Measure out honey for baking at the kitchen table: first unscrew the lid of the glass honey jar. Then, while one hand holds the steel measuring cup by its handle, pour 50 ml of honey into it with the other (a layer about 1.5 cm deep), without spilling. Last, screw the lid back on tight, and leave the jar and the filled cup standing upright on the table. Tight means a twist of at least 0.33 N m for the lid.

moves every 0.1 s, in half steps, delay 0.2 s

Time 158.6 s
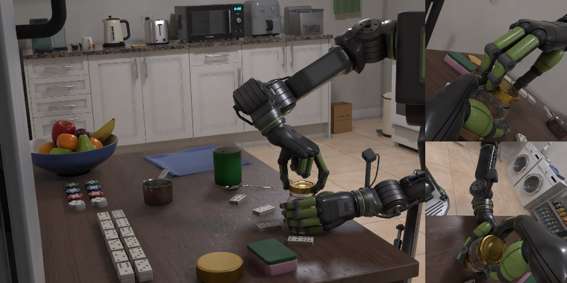C513 R549598560501600499595499468050t512514624i524580625m506578625r490542556l478542551e544563635 L543612565412519544547512588043t515488626i521427624m505434625r488428622l473421609e668585570

R501484507e493476490
R501486507
Rt508539489
hold
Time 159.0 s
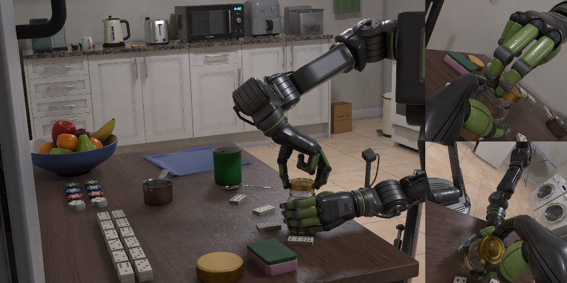C513 R550596560500600499600500498050t513514624i524580625m506578625r490543556l478542551e544558628 L543612565412519544547512588043t515488626i521427624m505434625r488428622l473421609e668585570

hold
hold
R502498501500498500500t502540488
R501486503500504500500
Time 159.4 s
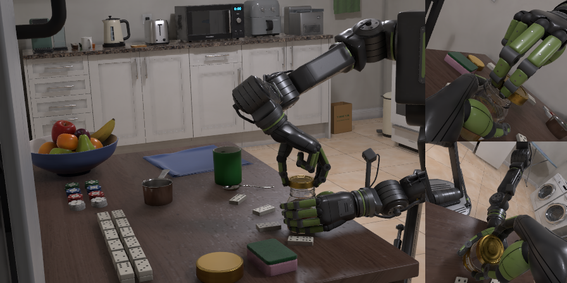C513 R550595561500600500600500498050t518513625i524580625m506577625r490543556l478542551e544558628 L543612565412519544547511588043t515488626i521426624m505434626r488428622l473421609e668584569

R498466505500512500500
R484462511500522500500
R465474519500532500500t501539488m499481494
R452490529500536500500
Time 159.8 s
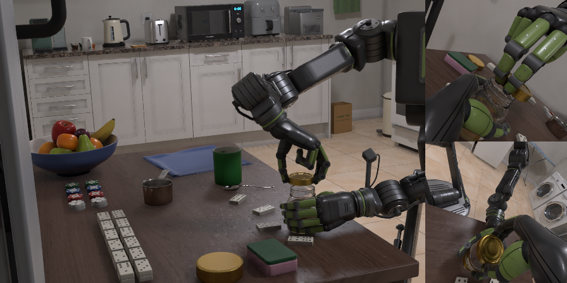C513 R549591562500600500600500492050t518513625i524580625m506577625r490543556l478542551e543556630 L543612565413519545547511588043t515488626i521426624m505434626r488428622l473421609e668584569

R446498533500538500500
R444500532500538500500
R444500532500538500500
R446500533500536500500
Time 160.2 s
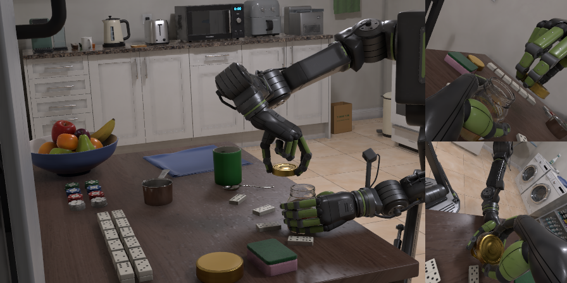C513 R538589568501600500594500465050t517513624i524580625m506577625r490543556l478542551e539556641 L543612565412519544547511588043t515488626i521426624m505434626r488428622l473421609e668584569

R447500531499536502500t501539489
R445500530499538502500
R444498532501538503500 Lt501467496m500507498r501507498l500505500
R446500533502536501500e492486542
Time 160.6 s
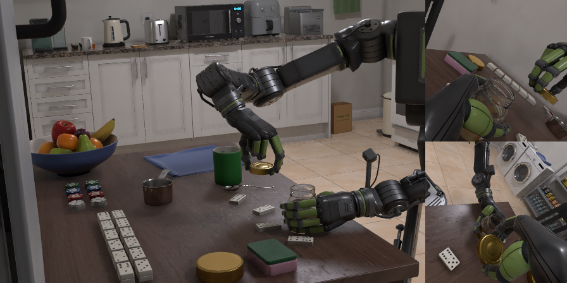C513 R527590573501600500583499444050t516513624i524580625m506577625r490543556l478542551e537556649 L543612565412519545547511588043t515488626i521426624m505434626r488428622l473421609e668584569

R447504531500538500500
R453514527499538502500
R461530524499538502500 Li499516498l501506500
R467542520499536502500
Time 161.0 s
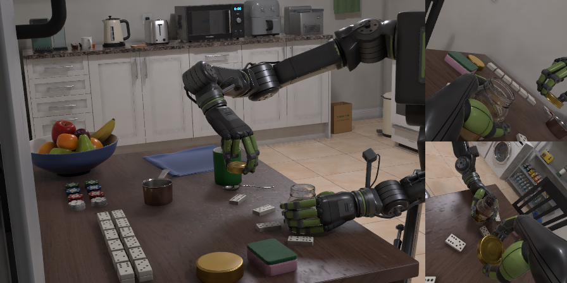C513 R514591580501600500563500423050t515513624i524580625m505577625r490543556l478542551e535554659 L543612565412519545547511588043t515488626i521426624m504434626r488428622l472421609e668584569

R470550517500536500500
R473552516500536500500
R476552515499536502500
R482548512499534502500
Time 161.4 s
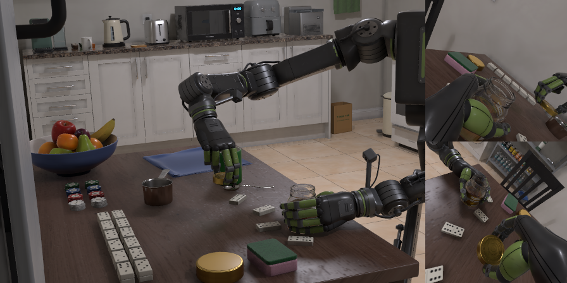C513 R506600585501600500540500408050t515513624i524580625m505577625r490543556l478542551e536555666 L543612565412519545547512588043t515488626i521426624m504434626r488428622l472421609e668584569

R490544509499530502500
R498540504499522502500
R502538501500516500500
R503528499500512500500
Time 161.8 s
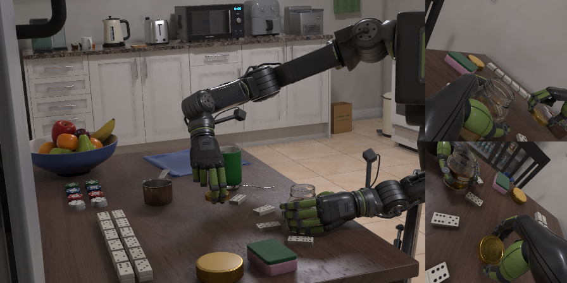C513 R501611587500600500515500401050t515513624i524580625m505577625r490543556l478542551e538557672 L543612565412519545547512587043t515488626i521426624m504434626r488428621l472422609e668584569

R504512502 Lt500467496l502506500
hold
R502496501
hold
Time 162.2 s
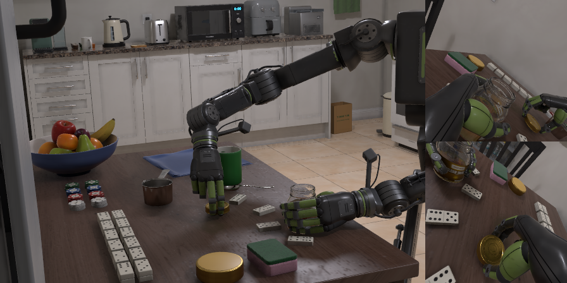C513 R501618587501600500506500400050t515513624i524580625m505577625r490543556l478542551e539559673 L543612565412519545547512587043t515488626i521426624m504434626r488428621l472422609e668584569

R503500499
R502504501
R502508501
R502508501
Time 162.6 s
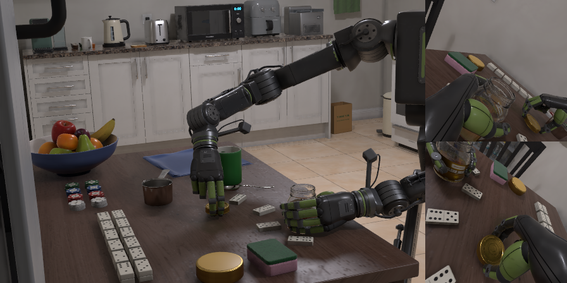C513 R501618587500600500506500400050t515513624i524580625m505577625r490543556l478542551e539559673 L543612565412519544547512588043t515488626i521426624m504434626r488428621l472422609e668584569

R504508502
R504508502
R502496501 L502498501
L502498501500500500500
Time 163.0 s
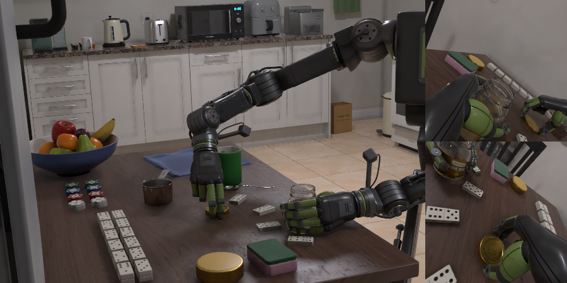C513 R501620587500600499506499400050t515513624i524580625m505577625r490543556l478542551e539560673 L543612565412519544547511588043t515488626i521426624m504434626r488428621l472422609e668584569

hold
R504498500
hold
hold
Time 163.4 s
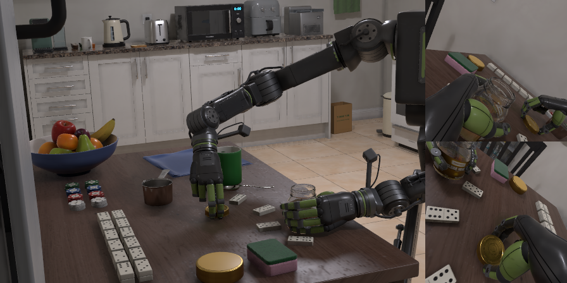C513 R501619587500600500506500400050t515513624i524580625m505577625r490543556l478542551e539560672 L543612565412519544547512588043t515488626i521426624m504434626r488428621l472422609e668584569

Rt501525495i499487498m500488497
Rt500504500i500498500m500498500
Rt500498500i500502500m500502500
Rt500497500i500504500m500504500 Lt498467496i499517497r500506499l503506500
Rt500493499i500508500m500508500r500499501l500499501
Rt500488500i500513500m500515500r500498504l500500503
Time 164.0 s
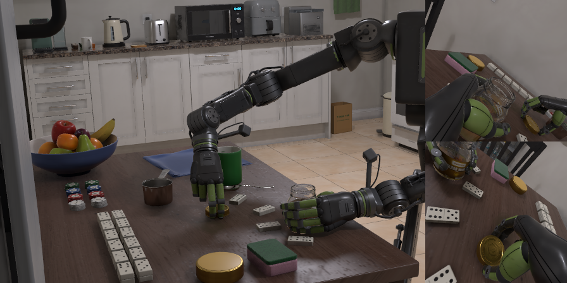C513 R501619587500600500506500400053t515511624i524580626m505578625r490543556l478542551e539560672 L543612565412519544547512588043t515488626i521426624m504434626r488428621l472422609e668584569

Rt500492500i500508500m501515500l500499504
Rt500497500i499502500m501513499r500499507l501497504
Rt500502500l501498505
Rm501502499r500500504l500500503
